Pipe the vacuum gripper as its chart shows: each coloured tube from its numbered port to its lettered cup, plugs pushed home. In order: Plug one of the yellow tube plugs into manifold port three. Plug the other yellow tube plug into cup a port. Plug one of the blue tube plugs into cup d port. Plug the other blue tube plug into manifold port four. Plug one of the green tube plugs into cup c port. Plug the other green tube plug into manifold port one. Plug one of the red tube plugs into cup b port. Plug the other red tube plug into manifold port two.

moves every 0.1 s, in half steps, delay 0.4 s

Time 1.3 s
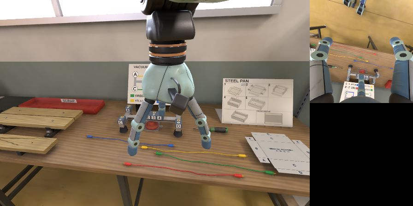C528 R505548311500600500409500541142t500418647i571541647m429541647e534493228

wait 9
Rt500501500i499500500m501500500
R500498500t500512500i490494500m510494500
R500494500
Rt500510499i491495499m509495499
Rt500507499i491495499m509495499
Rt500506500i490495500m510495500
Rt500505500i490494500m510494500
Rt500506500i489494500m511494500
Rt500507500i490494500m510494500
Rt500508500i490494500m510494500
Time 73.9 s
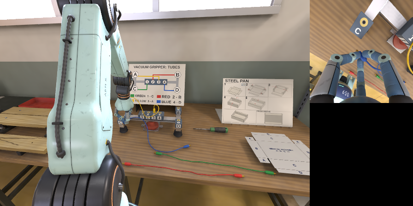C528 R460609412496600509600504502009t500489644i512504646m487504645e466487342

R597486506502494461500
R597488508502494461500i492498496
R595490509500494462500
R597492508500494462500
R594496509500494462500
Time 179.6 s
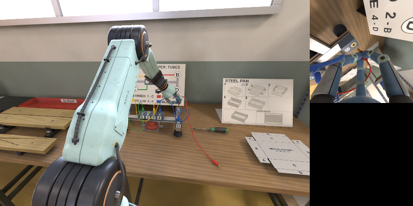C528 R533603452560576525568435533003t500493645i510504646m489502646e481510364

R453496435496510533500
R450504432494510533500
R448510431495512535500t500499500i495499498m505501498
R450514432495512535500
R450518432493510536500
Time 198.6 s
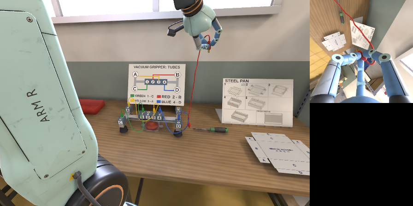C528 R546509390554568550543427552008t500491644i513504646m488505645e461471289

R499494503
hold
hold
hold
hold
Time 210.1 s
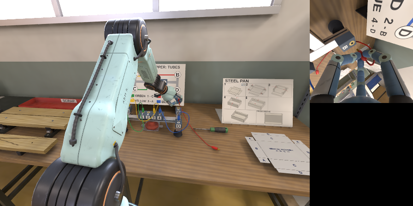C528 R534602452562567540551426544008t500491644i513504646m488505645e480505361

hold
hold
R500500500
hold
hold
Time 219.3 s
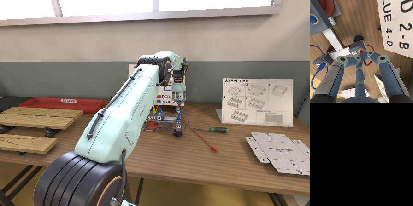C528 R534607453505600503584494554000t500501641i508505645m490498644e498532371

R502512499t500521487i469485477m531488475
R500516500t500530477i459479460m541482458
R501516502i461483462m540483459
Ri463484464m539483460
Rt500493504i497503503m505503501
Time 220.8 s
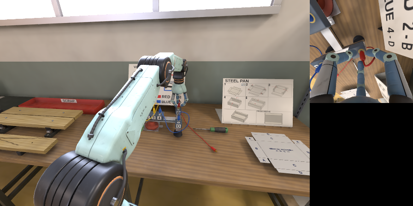C528 R535608453504600503584495554031t500478646i521512646m479512646e499532371

hold
hold
R500494500t500502499i497498499m503498499
R501490502498500501500t500507497i491494496m509495496
R501492502t500504500i496497500m504498500
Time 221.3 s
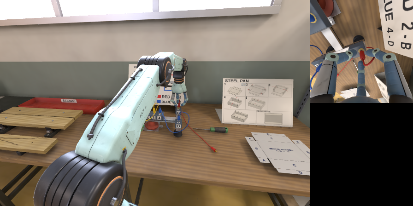C528 R535608453504600503584495554029t500478646i519511647m481511647e499532371

Ri498499501m502499501
Rt500501502i499500502m501500502
Rt500503501i497499501m503498501
Rt500504500i496498500m504498500
Rt500505500i495497500m505497500
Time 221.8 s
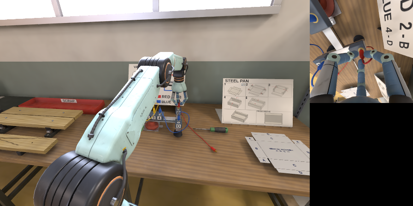C528 R535606453504600502584495554018t500483646i514508646m485508646e499533372

Rt500505500i495497500m500500499
Rt500505500i499500499m500501499
Rt500505500
Rt500505497i490495495m510495496
hold
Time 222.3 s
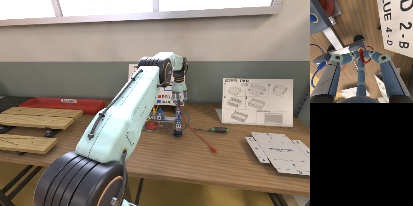C528 R535606453504600502584495554010t500488647i512506648m488506647e499533372

R500502500
R500504500
Ri492496496
R500506500
R499508498
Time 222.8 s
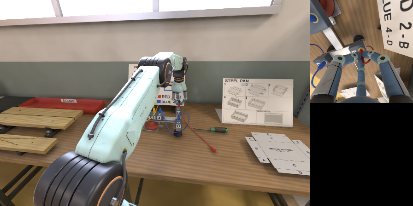C528 R535606453504600502584495554006t500491646i510505647m488506647e499533372

R497512499
R497516499
R498520501
R500524500
R500528500
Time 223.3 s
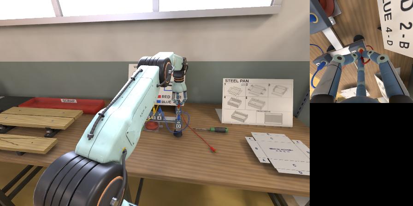C528 R535607453504600503584495554006t500491646i510504647m488506647e499533372

R500526500
hold
hold
R500512500
R500502500
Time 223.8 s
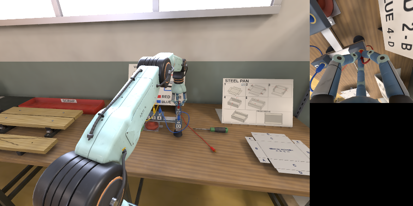C528 R534609453505600503584494554006t500491645i510504646m488505646e499533372

R502500499t500500499i495500498m505498498
R502500499t500493500i503504499m498502499
Rt500488501i508507500m493505500
R500498500i508507500m492506500
R500496500i508506501
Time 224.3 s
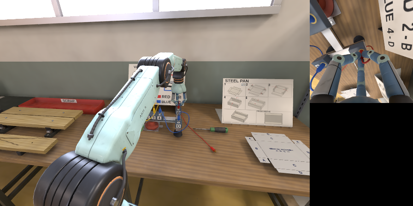C528 R534608453504600502584495554007t500490646i510504646m488505646e499533372

R500496500i503503500
R500498500i501501500m499500500
hold
hold
R500492500
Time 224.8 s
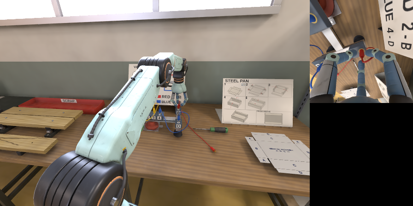C528 R534608453504600502584495554028t500478646i519511646m481511646e499533372

R500482500
R500468500
R500460500
R501446497
R504434492
R513428475
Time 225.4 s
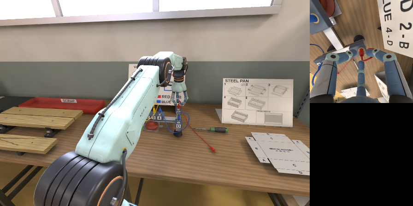C528 R534605453504600502584495554029t500478647i519511646m480511646e499532371

R523434455
R531462439494494502500
R533494434491486503500
R532516443485478505500
R525520456481474506500
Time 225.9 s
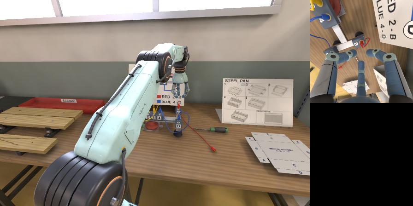C528 R536588449504600503584495554029t500478647i519511646m480511646e499522366

R523526461479472507500
R521528462479472507500
R521530462479472507500
R519532462479472507500
R520534464479472507500
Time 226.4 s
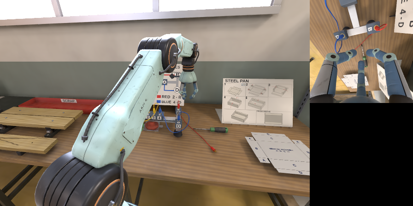C528 R544589434501600491573505568029t500478647i519511646m480511646e503520363

R520534466478472505500
R518536467478472505500
R516536465479472507500
R517536467479472507500
R518536467479472507500
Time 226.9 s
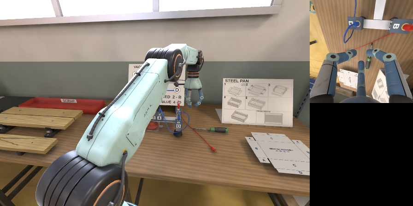C528 R550597423499596472552524582029t500478647i519511646m480511646e508529366

R518538467479472507500
R517538467481472506500
R517538467480472504500
R517536467480472504500
R517540467479472507500
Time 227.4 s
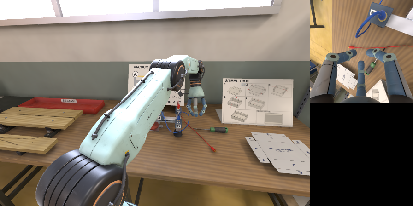C528 R555607413503589455527543586029t500478647i519511646m480511646e510537368

R517540469479472507500
R515540470481472506500
R515540468479470507500
R515540468478470505500
R516540472480472504500
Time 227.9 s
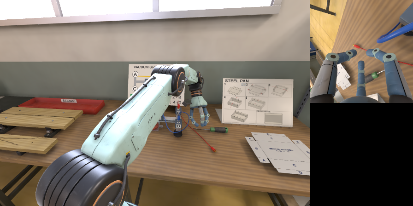C528 R560617404512580441502559580029t500478647i519511646m480511646e510543369

R515536474485478505500
R512528479491486503500
R506516487
hold
R500500500500500500500
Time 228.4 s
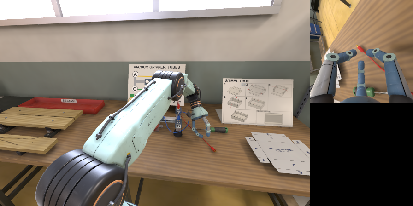C528 R565627396525569432479572566029t500478647i519511646m480511646e510547370

hold
hold
R518514484500504500500
R534528470500508500500
R529530472
R513524481500502500500
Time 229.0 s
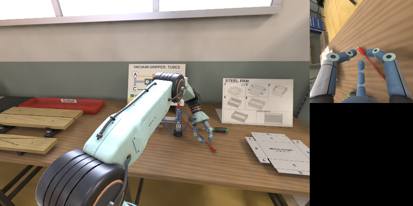C528 R566630393527567431475574562029t500478647i519511646m480511646e510547370

R502520487
R503516491
R503508495
hold
R500500500
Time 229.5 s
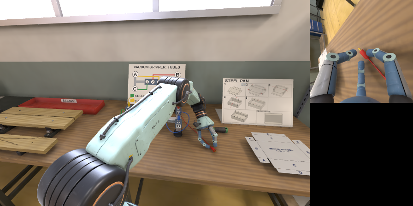C528 R571636388524567430478574563029t500478647i519511646m480511646e515551369

hold
hold
R500504500
R500506500
hold
Ri500502501m501502501
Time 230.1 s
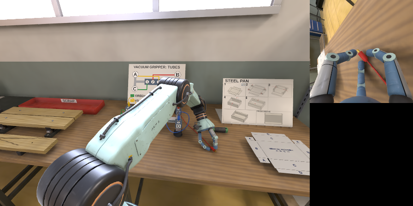C528 R571638387524567430478574563028t500478647i519511646m480511646e515551369

hold
Rm501503501
Ri500503501
Rm501504501
hold
R503500497i500504502
R505498496500502500500t500505500i496500501m505500500
R504502499i495498500m505498500
R501508502t500505500i494497499
R499508503t500501500i497499499
R499508503t500504498i493497497m506497497
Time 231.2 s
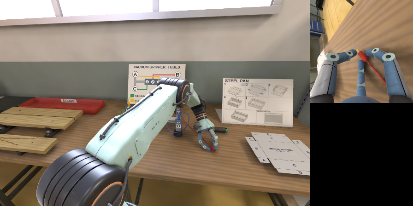C528 R572638387524567430478574563027t500478647i519511647m482511647e515551368

Rt500506497i492497496m508497496
hold
Rt500503499
Rt500501500
Ri493499497
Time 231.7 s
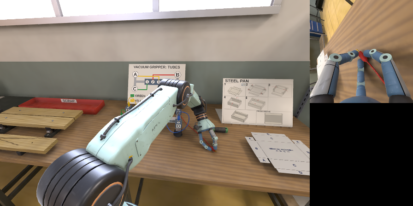C528 R572639387524567430479574564013t500485646i513505645m487505646e515553369

hold
hold
hold
R500498500m507500498
R500492500i492500498
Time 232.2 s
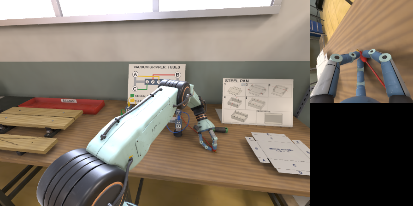C528 R572639387524567430478574564011t500488645i513504645m487504645e515553369

R500486500m508500497
R500480500i492499497m508499497
R500476500
R500472500
R500470500
R502470499
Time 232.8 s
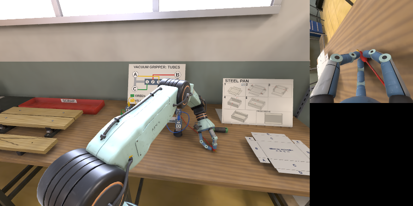C528 R572637387524567430478574563011t500488645i513506646m487506646e515551368

R502480499
hold
Rm508499496
Ri491499496
Rt500499500
